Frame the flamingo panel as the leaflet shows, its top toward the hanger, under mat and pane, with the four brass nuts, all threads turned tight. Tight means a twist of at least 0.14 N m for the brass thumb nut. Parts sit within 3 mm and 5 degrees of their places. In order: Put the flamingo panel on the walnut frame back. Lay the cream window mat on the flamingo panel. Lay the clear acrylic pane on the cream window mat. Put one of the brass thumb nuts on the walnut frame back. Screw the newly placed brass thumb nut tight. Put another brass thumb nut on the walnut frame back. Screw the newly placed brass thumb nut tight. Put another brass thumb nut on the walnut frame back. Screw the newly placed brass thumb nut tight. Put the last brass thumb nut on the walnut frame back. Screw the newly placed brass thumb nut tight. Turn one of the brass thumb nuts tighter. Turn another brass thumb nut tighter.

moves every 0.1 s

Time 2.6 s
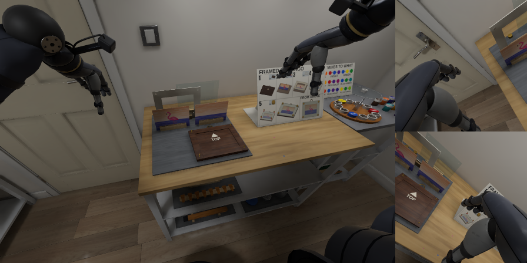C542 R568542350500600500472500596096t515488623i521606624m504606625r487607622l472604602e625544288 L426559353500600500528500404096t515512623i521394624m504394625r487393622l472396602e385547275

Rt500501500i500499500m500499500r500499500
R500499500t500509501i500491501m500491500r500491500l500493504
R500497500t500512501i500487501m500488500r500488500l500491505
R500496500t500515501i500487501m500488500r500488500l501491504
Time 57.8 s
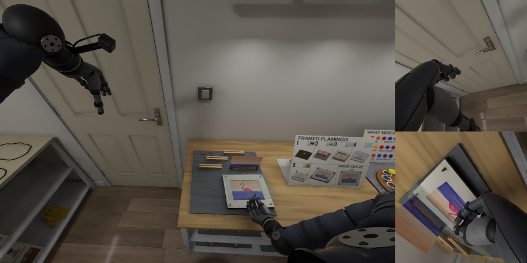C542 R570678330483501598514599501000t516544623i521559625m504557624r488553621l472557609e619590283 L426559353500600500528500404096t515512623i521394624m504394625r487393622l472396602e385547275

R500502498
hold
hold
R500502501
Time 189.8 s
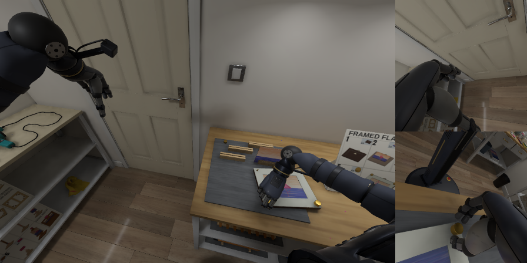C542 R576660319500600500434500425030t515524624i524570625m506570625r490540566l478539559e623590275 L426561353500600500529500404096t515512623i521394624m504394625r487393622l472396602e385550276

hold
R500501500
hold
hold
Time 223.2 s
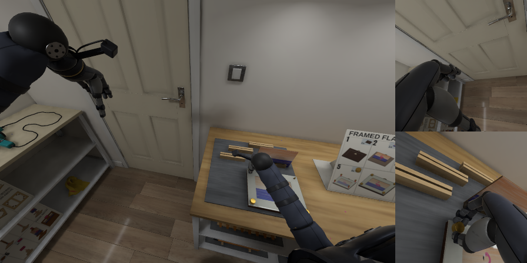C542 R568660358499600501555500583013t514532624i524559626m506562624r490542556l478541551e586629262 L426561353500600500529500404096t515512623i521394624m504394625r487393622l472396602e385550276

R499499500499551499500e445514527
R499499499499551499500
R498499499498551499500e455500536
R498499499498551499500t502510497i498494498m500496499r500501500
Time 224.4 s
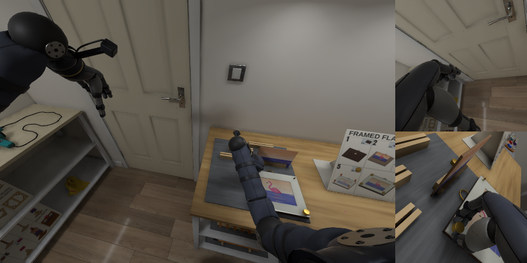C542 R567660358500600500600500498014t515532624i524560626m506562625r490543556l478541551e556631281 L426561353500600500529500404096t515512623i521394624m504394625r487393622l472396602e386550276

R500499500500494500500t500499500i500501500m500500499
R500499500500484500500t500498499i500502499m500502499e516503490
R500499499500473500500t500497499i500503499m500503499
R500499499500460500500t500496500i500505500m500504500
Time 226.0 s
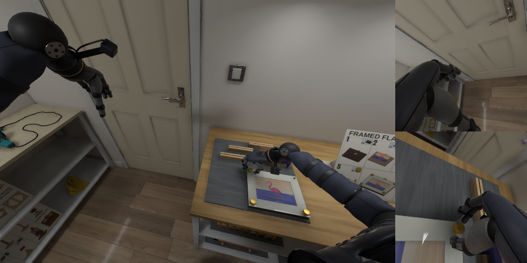C542 R567660358501600500414501551031t514524625i524569625m506570625r490540566l479539559e618600274 L426561353500600500529500404096t515512623i521394624m504394625r487393622l472396602e386550276

R501499501500450501500
R499499501500446501500
R499499501500444501500
R499499500499444500500e469496547
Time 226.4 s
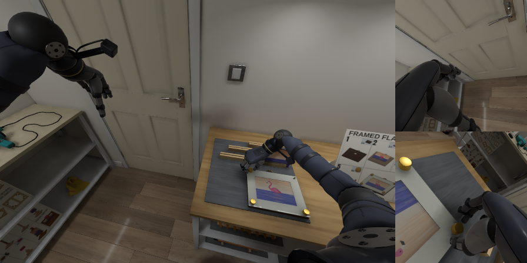C542 R567660358500600501403500474031t514524625i524569625m506570625r490540566l479539559e608601290 L426561353500600500529500404096t515512623i521394624m504394625r487393622l472396602e385550276

R500499500499444500500
R501499501499449500500
R500499500499469499500
hold
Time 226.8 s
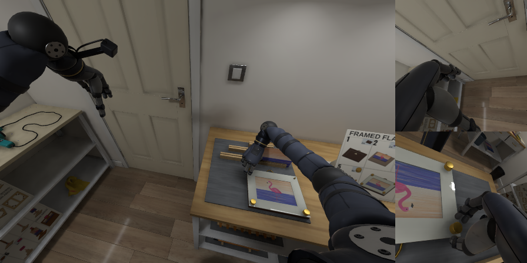C542 R567659358499600500434500425031t514524625i524569625m506570625r490540566l479539559e597598304 L426561353500600500529500404096t515512623i521394624m504394625r487393622l472396602e386550276

hold
hold
R500500500500500500500
Rt501502500i500499500m500499500
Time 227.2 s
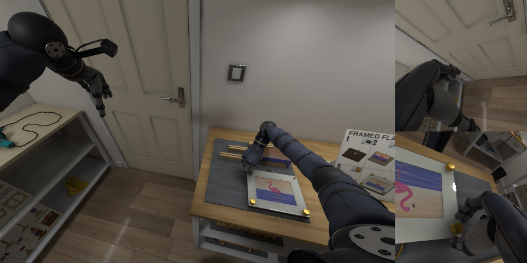C542 R567659358500600500434500425031t514524625i524569625m506570625r490540566l479539559e596598305 L426561353500600500529500404096t515512623i521394624m504394625r487393622l472396602e385550276

Rt501506500i500495500m500495500
R501500500
R502500500500501500500t500505500i500495500m500495500
Rt500505500i500495500m500495500
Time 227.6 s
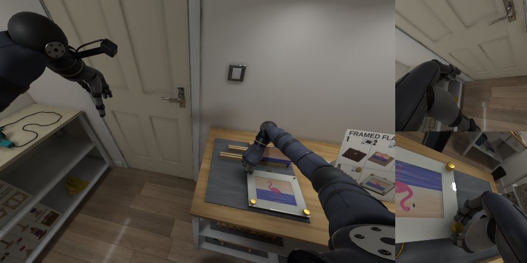C542 R567660358500600500433500425019t515530625i524564626m506564625r490540566l479539559e596598305 L426561353500600500529500404096t515512623i521394624m504394625r487393622l472396602e385550276

R501500500500501500500t500505500i500495500m500495500
R500500499500501500500t500499500i500494500m500495500
R501500499500502500500t500504499i499498499m500498499
R501500500500503500500t501510497i499497498m500497498r500500498l500500499
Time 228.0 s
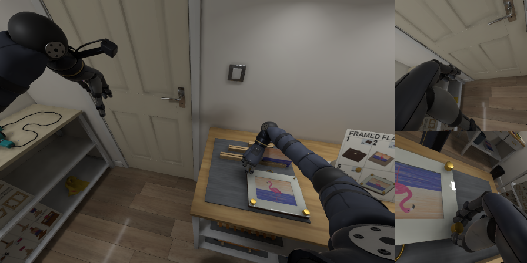C542 R568660358500600500432500427016t515530625i524560626m506562626r490540566l479539559e597598304 L426561353500600500529500404096t515512623i521394624m504394625r487393622l472396602e386550276

R501500500500508500500t502517495i499495498m500495497r500500497l500500497
R500500500500516500500t502516495i499494498m500493497
R500500500500529500500i499493498r500500497l501500497
R500500499500542500500r500500497
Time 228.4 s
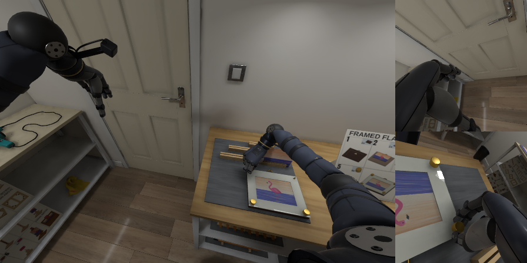C542 R568660358500600500412500453013t515533624i524560625m507561625r490540562l479539556e601599300 L426561353500600500529500404096t515512623i521394624m504394625r487393622l472396602e386550276

R500499499501548500500t502512497i498494499m499494498r500500497l501501498e532499463
R500499499501550500500t502513496i498494498r500500497l500500498
R500500500500551500500t503514496m499493497l500500498
R500500500500551500500m500493497r500501497l500500498
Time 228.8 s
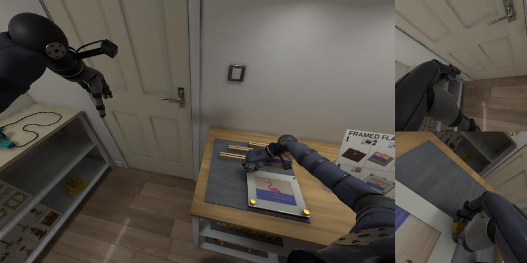C542 R568660358501600499403501526013t515533624i524560625m506561625r491540559l479540553e614599284 L426561353500600500529500404096t515512623i521394624m504394625r487393622l472396602e385550276

R500499500501550500500l500501498e521492467
R499499500501547500500e507511466
R499499500501546500500i499493498r499501499l500501499e488534464
R499499500501547500500e477541468
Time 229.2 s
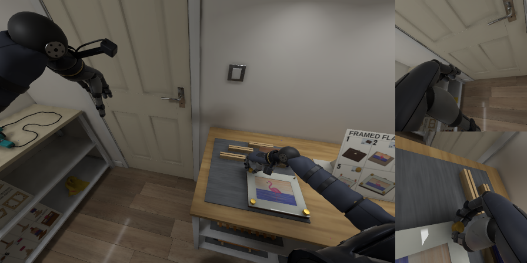C542 R567660358500600500443500582013t515533624i524560625m506561625r490541557l479541552e616603269 L426561353500600500529500404096t515512623i521394624m504394625r487393622l472396602e385550276

R500499500500547500500
R500500501500549500500r500501499l500501499e461542483
R500500501500551499500
R500499500500551499500
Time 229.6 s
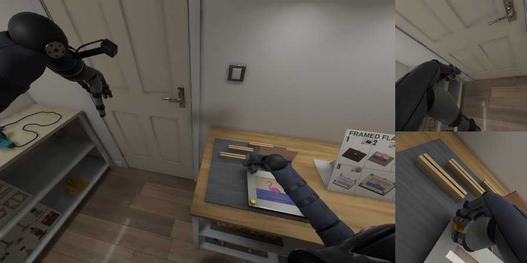C542 R568660358499600500513500599013t515533624i524560625m506561625r490542556l478542551e601621261 L426561353500600500529500404096t515512623i521394624m504394625r487393622l472396602e386550276

R500499501500551499500
R499499501499551499500
R498499500499551499500
R499499500499551499500
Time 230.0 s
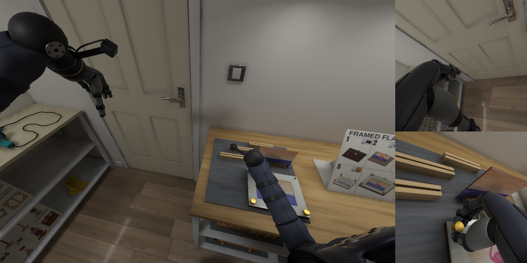C542 R568660358499600501578500563013t515533624i524560625m506561625r490542556l478542551e576632266 L426561353500600500529500404096t515512623i521394624m504394625r487393622l472396602e386550276

R499499500499551499500e454502534
R498499499499551499500e461495538
R498499499499545500500t501513496m500495498r500501500
R498499499499526500500t501509497i498495498m500496498
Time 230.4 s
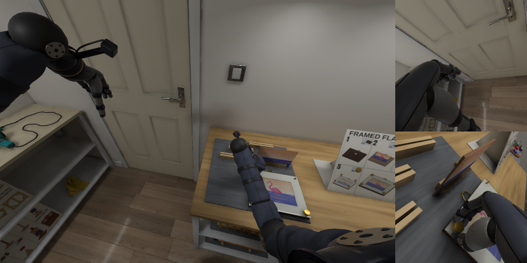C542 R568660358500600501600500500013t515533624i524560625m506561625r490543556l478542551e559632279 L426561353500600500529500404096t515512623i521394624m504394625r487393622l472396602e386550275

hold
hold
hold
hold
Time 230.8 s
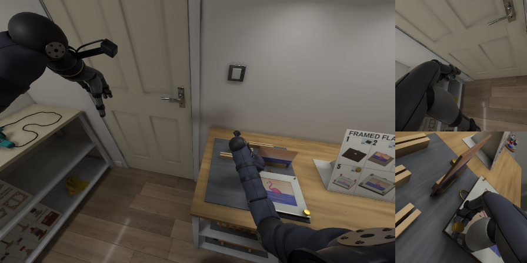C542 R568660358500600500600500498013t515532624i524561625m506561625r490543556l478542551e557631281 L426561353500600500529500404096t515512623i521394624m504394625r487393622l472396602e385550276

R500498500500498500500t501506498i499497499m500498499
R500498500500495500500t500501500i500499500m500499500
R500498500500486500500t500499500i500501500m500501500
R500499500500475500500t500498500i500502500m500502500
